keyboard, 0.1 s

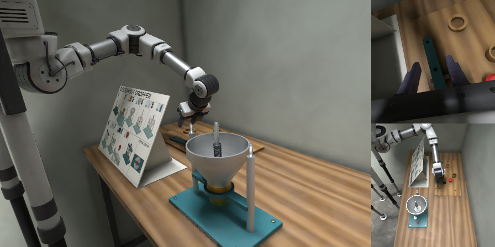R -19 281 882, -34 72 61, 88 0 48, 48. Base. Camera 399, -3 31 95, 100 8 0

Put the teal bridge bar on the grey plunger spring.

> a2 f13 w2 q2
